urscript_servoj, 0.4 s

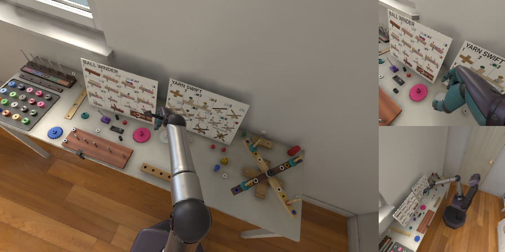R joints -8 21 19 88 12 34 8, 562 292 228, -12 37 -92, 96 26 -2, 35, tips 15 12 124, 15 81 125, 6 44 74, -10 40 66, -22 39 59. Torso joints 515. Base. Camera 117 54 1058, 50 9 -86, 34 -94 10
servoj([-0.1388, 0.3598, 0.3254, 1.5277, 0.2112, 0.5873, 0.1422])
rq_move(161)
set_thumb([0.015, 0.012, 0.124])
set_index([0.015, 0.081, 0.125])
set_middle([0.006, 0.044, 0.074])
set_ring([-0.010, 0.040, 0.066])
set_little([-0.022, 0.039, 0.059])
set_torso([0.515])
set_base([0.000, 0.000, 0.0000])

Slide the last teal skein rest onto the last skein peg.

set_index([0.015, 0.082, 0.125])
set_middle([0.006, 0.043, 0.073])
set_base([0.001, 0.130, -0.0029])
